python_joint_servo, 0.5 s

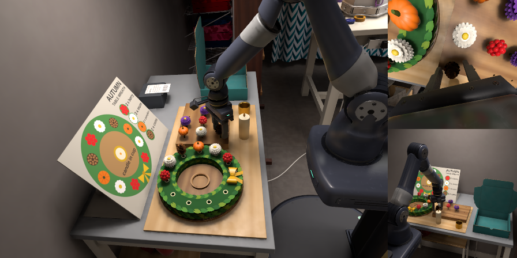R joints 12 41 97 0 42 -50, 468 -87 71, -1 0 -100, 61 -79 0, 52. Torso joints 517. Base. Camera 368 629 695, 21 -74 -64, -98 -17 -12
arm.servo_j([0.209, 0.717, 1.697, -0.003, 0.732, -0.867])
arm.gripper.move(0.052)
torso.move(0.517)
base.move(0.000, 0.000, 0.000)

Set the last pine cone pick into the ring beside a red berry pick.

arm.servo_j([0.209, 0.727, 1.698, -0.004, 0.722, -0.866])
arm.gripper.move(0.022)
